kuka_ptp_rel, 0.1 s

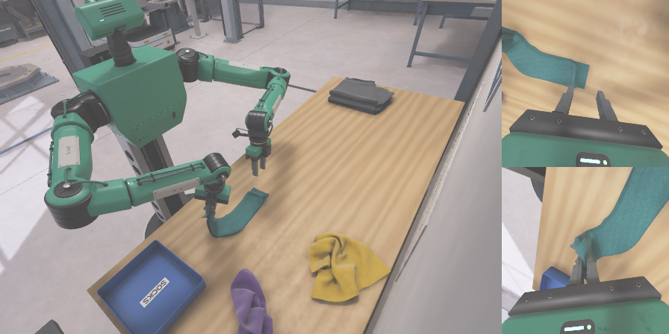R joints 87 28 -101 100 95 -92 125, 517 -116 908, -23 -17 -96, 77 56 -29, 6. L joints 69 41 -77 111 76 -87 75, 535 136 916, 3 -14 -99, -13 98 -14, 44. Torso joints 649. Base. Camera 1081 -445 1646, -53 52 -67, 76 64 -10

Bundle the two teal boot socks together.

R: PTP_REL {A1 0.00, A2 -0.01, A3 0.02, A4 -0.14, A5 -0.01, A6 -0.03, A7 -0.12}
R: GRIP(7.4)
